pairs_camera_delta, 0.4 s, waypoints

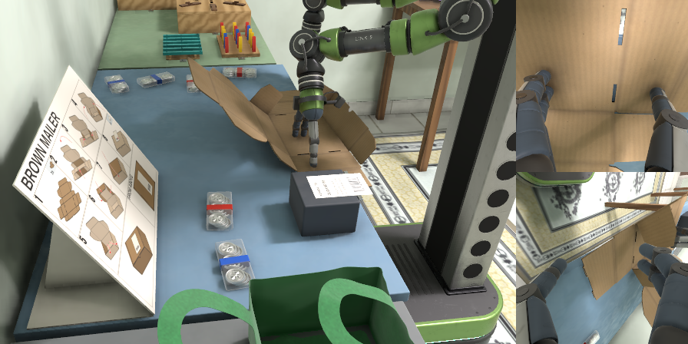R 155 -297 1522, -6 99 -16, 14 -15 -98, 95, tips 0 -57 145, 12 56 146, -12 56 146. L 120 -66 1221, -4 84 54, 16 54 -83, 126, tips 0 75 146, 12 -73 147, -12 -73 147. Base. Camera 1416, 2 -84 -54

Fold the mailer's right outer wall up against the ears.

R: position x=-98 y=-5 z=-73 rotation rx=-0.2 ry=-6.7 rz=-2.5 grip=-1 thumb thumb_x=+0 thumb_y=+0 thumb_z=+0 index index_x=+0 index_y=+0 index_z=+1 middle middle_x=+0 middle_y=+0 middle_z=+1 | L: position x=+3 y=+8 z=+5 rotation rx=-0.8 ry=+1.3 rz=+0.5 grip=-10 thumb thumb_x=+0 thumb_y=-4 thumb_z=+2 index index_x=+0 index_y=+8 index_z=+2 middle middle_x=+0 middle_y=+0 middle_z=+0 | base forward=+0 left=+0 turn_left=+0.0
